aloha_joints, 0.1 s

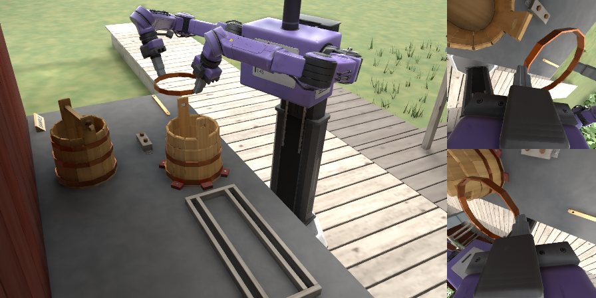R joints 117 93 80 117 -23 -113 67, 392 -334 1052, 1 44 -90, -2 -90 -44, 0. L joints 104 16 91 102 -51 -78 107, 397 -128 1051, -1 -45 -89, -2 -89 45, 0. Torso joints 731. Base. Camera 1280 807 1595, -63 -58 -52, -68 73 1
[1.819, 0.279, 1.594, 1.778, -0.898, -1.356, 1.862, 0.00, 2.035, 1.615, 1.393, 2.042, -0.400, -1.977, 1.178, 0.00, 0.731, 0.000, 0.000, 0.000]

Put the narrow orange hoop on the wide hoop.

[1.817, 0.362, 1.661, 1.710, -0.748, -1.482, 1.703, 0.00, 2.073, 1.497, 1.432, 2.038, -0.381, -1.914, 1.326, 0.00, 0.731, 0.000, 0.000, 0.000]
